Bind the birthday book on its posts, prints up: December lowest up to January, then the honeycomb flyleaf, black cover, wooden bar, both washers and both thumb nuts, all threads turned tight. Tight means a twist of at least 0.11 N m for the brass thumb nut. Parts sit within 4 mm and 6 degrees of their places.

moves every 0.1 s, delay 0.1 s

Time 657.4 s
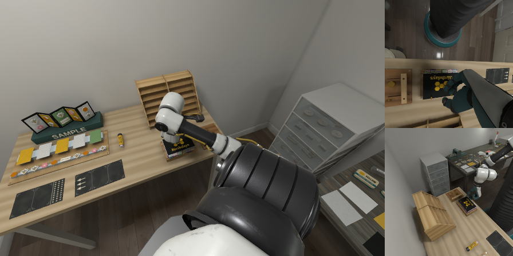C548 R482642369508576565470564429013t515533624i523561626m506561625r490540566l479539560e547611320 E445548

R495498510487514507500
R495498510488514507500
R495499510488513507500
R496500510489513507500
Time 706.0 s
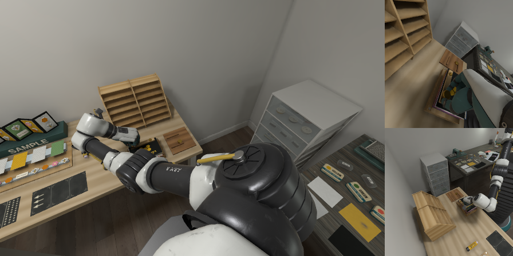C548 R428658365499600500591501541009t515530624i515563625m507545563r490543556l478541551e465604299 E445548

R500498498500466500500t500497500i500503500
R500499498500455501500t499496500i500504500
R501498499500448500500t499494500i500505500m500500502r500498504l500499502
R501498499501445500500t499496500i500504500m500498507r500499503l501498505
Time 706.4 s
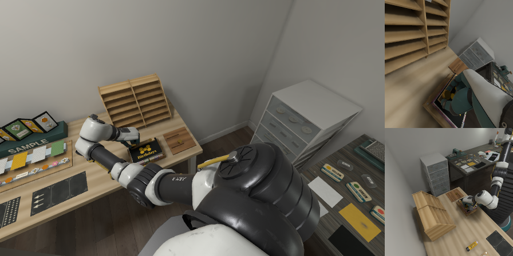C548 R428658365499600499562501578015t515526624i515567625m507545563r490543556l478541551e475617290 E445548

R501497499501444500500i500502500m499499509r500498507l500499504
R501498499501445500500r500500504
R501498499500445500500m500501504r500500504l500500502
R501498499500444500500m500500502r500500502
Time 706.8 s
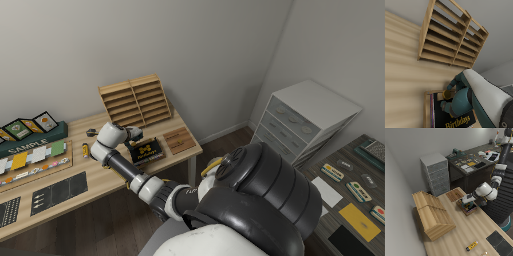C548 R428658365500600499482501598019t515523624i515571625m506543572r490541563l478540556e489626287 E445548

R500498499500444500500m500500502r500500502l501500502
R500499499500444501500
R500498499500444501500r500500502l500500502
R500499499500444500500r500499501
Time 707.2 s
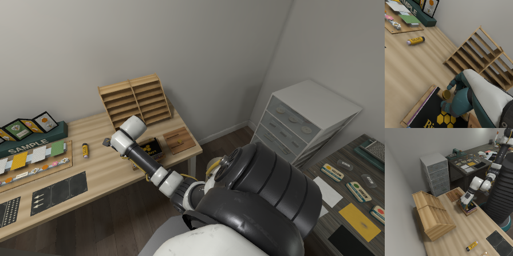C548 R428658365500600500425501567019t515523624i515571625m506543574r490541564l478540558e502628296 E445548

R499498499499444500500r500499501l500500501
R499498499499445500500l501499501
R500498500499444500500
R500498499499444500500
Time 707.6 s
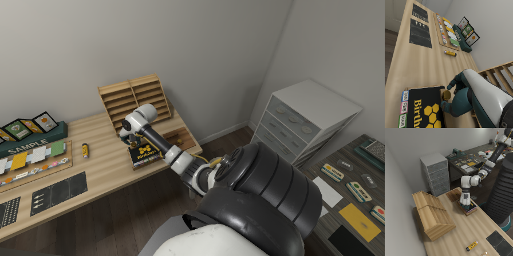C548 R428658365501600501400501497019t515523624i515571625m506543574r490540566l478539559e503620312 E445548

R500498499499445500500
R500497499499450500500
R500497499499455500500
R500497498500464500500
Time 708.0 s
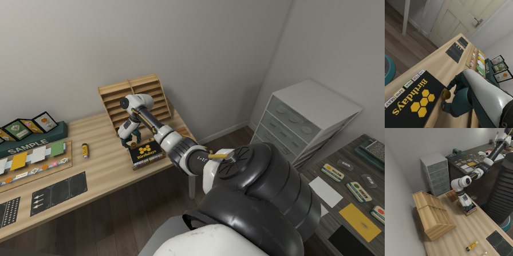C548 R428658365501600500426501433019t515523624i515571625m506543574r490540566l479539560e488607321 E445548

R500497497500479500500
hold
hold
R502498498500500500500
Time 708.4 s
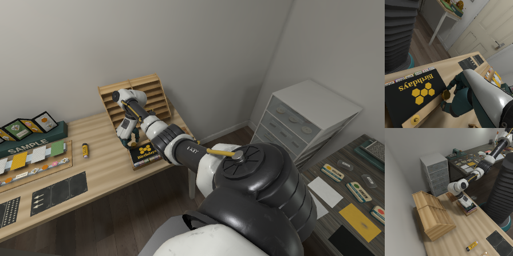C548 R428658365500600500446500416019t515523624i515571625m506543574r490540566l479539560e483601323 E445548

hold
Rt500504500i500496500
Rt500505500i500495500
R500498499500501500500t500505500i500495500
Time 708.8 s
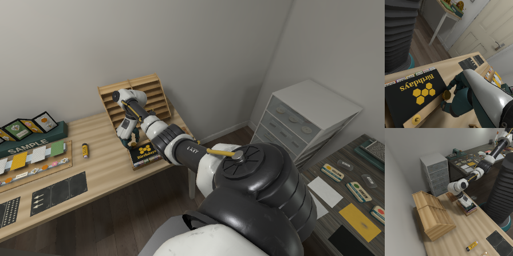C548 R428658365500600500446500416016t515525624i515569625m506543574r490540566l479539560e483601323 E445548

R500498498500503500500t500505500i500495500
R500498498500505500500t500504500i500495500
R501499498501513500500t500499500i500497500
R500498499501523500500t501506498i501494498l500500499
